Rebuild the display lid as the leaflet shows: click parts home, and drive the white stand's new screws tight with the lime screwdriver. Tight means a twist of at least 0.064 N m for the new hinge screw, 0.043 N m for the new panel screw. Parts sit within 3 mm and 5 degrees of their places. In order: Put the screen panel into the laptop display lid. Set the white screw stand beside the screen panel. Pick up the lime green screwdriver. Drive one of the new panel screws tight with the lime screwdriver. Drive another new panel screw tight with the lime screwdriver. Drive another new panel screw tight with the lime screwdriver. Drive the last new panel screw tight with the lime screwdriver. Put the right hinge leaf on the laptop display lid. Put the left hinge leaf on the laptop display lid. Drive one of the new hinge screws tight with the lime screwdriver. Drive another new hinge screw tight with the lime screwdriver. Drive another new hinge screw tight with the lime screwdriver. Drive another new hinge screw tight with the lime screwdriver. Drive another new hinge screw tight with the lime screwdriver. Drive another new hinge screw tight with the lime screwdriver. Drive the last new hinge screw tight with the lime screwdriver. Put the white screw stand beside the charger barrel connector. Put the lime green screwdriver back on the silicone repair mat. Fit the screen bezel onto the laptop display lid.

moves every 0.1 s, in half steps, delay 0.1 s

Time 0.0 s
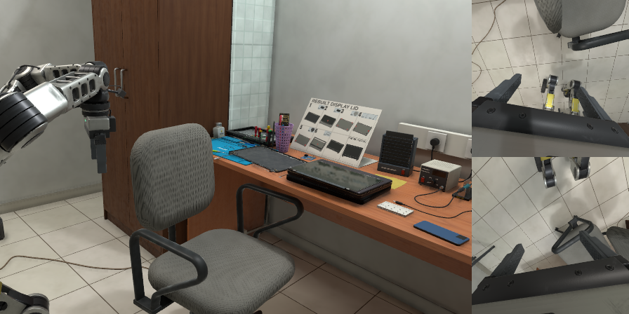C517 R416584491500600500456500590110e405541421 L387588580500600500544500410110e320545602

hold
R500496500 L500496500
R500484500e500484500 L500484500e500484500
R500470500e500468500 L500470500e500468500
R500456500e500458500 L500458500e500458500
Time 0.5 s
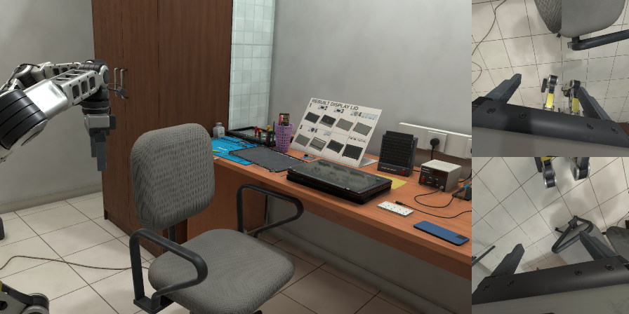C517 R416580491500600500456500590110e405538421 L387584580500600500544500410110e320542602

R500448500e499456502 L500450500e501456498
R500450500e499456502 L500448500e501456498
R500456500e500458500 L500456500e500458500
R500458500e500458500 L500458500e500458500
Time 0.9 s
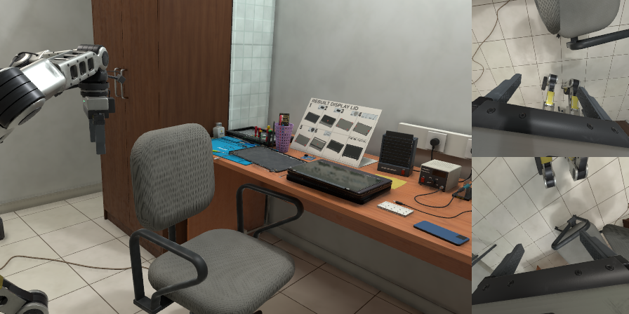C517 R416570491500600500456500590110e405528421 L387574579500600500544500410110e320532602

R500460500e500458500 L500460500e500458500
R500460500e500458500 L500460500e500458500
R500460500e500458500 L500460500e500458500
R500460500e500458500 L500458500e500458500
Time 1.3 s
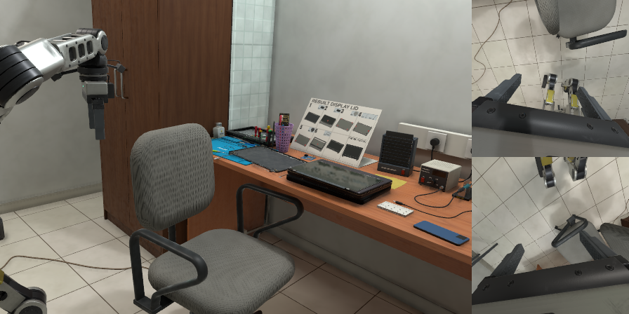C517 R416561491500600500456500590110e405519421 L387565579500600500544500410110e320523602

R500464500e500460500 L500462500e499460502
R500472500e503464499 L500474500e499464504
L500488500
L500498500
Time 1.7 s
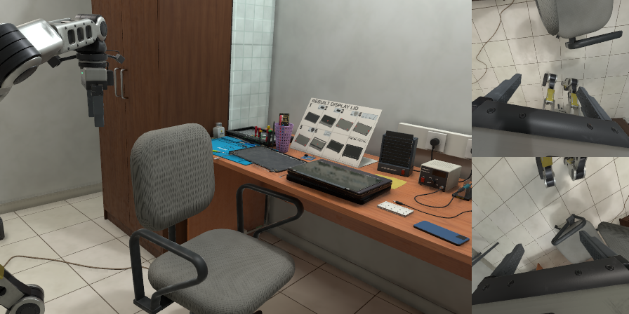C517 R416555491500600500456500590110e406512421 L387559579500600500544500410110e320516602

hold
hold
hold
hold
B508500508
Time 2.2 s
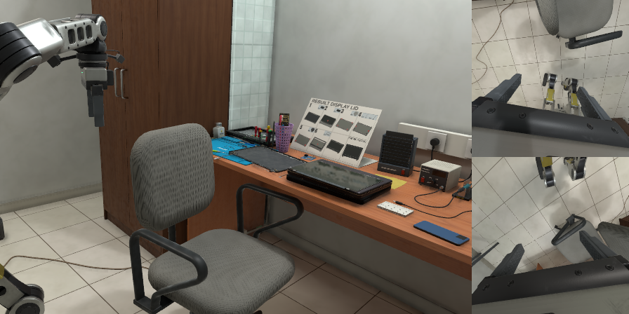C517 R416555491500600500456500590110e406512421 L387559579500600500544500410110e320516602

B522500520
B532501529
L504504506 B530501527
B517500516
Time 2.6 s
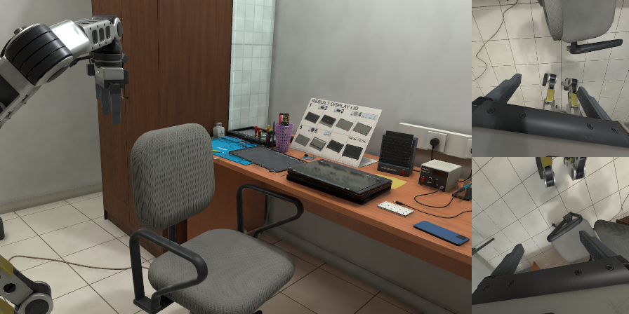C517 R426555504500600500450500587110e420512433 L391559590500600500550500413110e321516608

L495496496
hold
hold
hold
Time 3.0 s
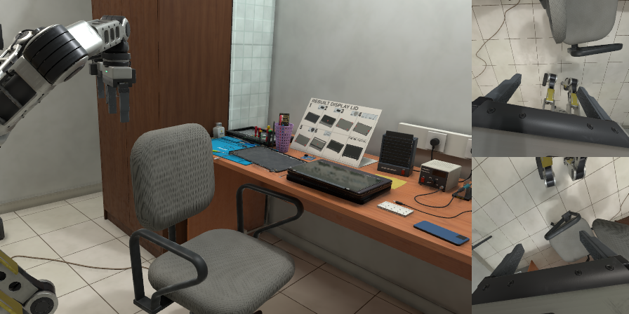C517 R426555505500600500449500586110e421512434 L390559590500600500551500414110e321516608

hold
hold
R512506502502510501490 L508504490503508499490
R528514504506522500500 L519512477503520497500
R555524507512540502500 L536522454506536496500
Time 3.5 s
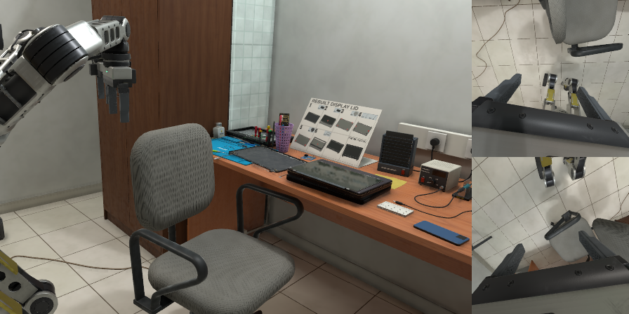C517 R428556505500600501454499589100e422513433 L391560589501600501547501412100e323516607

R576534513517558506500 L551530436510550495500
R594544515520572509500e516526491 L565536419514564497500e574492467
R606550517522580510500e517526495 L573540411517572495500e582492455
R608550518522582515500e519530501 L572542407518574496500e587500449
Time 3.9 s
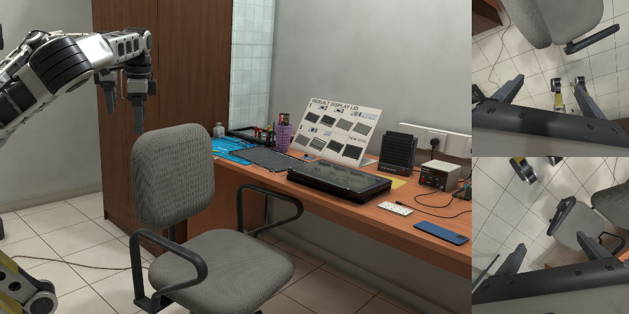C517 R445564508498599514498486599100e425519432 L403566574505600508508508401100e338515601

R605552517522580516500e521534506 L571544409518572498500e588508445
R590562516520568516500e521534506 L569548415517568500500e586514440
R567576514515552512500 L565554421517562500500e577520441
R540594512510530508500 L549570441515548501500e563528455
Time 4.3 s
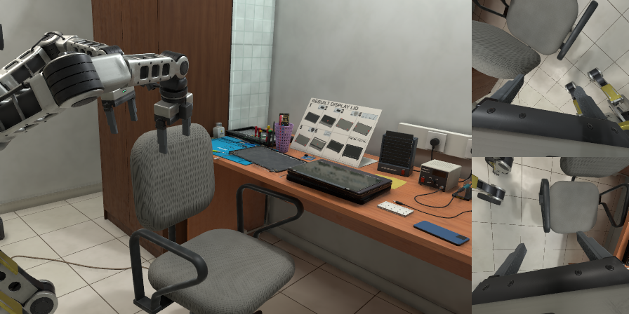C517 R466577511498596530551475582100e430526434 L418577555512598517457521412100e356518588

R519608513505514504500 L534590465510532502500e551538472
R504618512 L521608489504516499500e538546490
R498622510e521558506 L510620502e530552500
R498620510 L506624506e528556504
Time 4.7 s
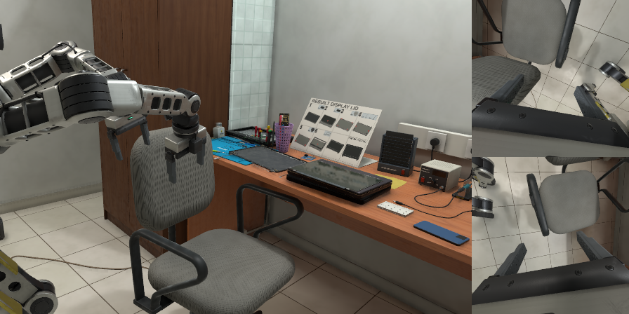C517 R470600514499595532560475576100e434537436 L425597548516597520440526424100e366527584

R498620510 L504626506e528558499
R500620511 L504626508
R499620508 L504626508
R499618508 L504626506
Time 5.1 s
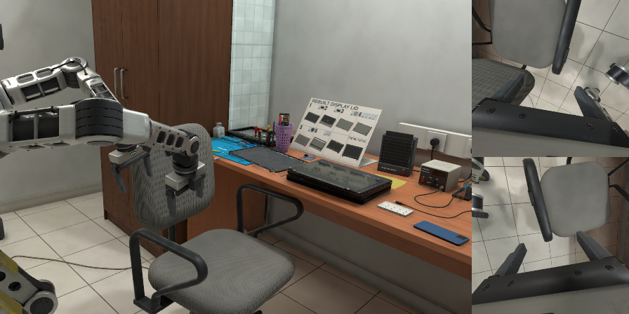C517 R470627516499595532560475576100e438549441 L426625550516597520440526424100e372542584

R499618508 L504624506e523574483
R499610508 L504612506e516572485
R501594509 L504598506
R500566506 L502570505e500568500
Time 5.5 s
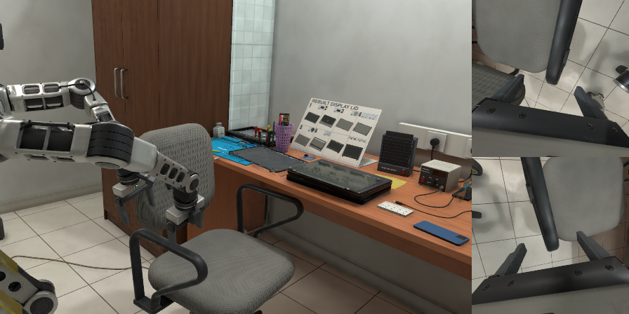C517 R470651518499595533560475576100e439562448 L427650551516597520440526424100e375558581

R501540503 L501542503e497542501
R500518500 L501518503
hold
L500500500
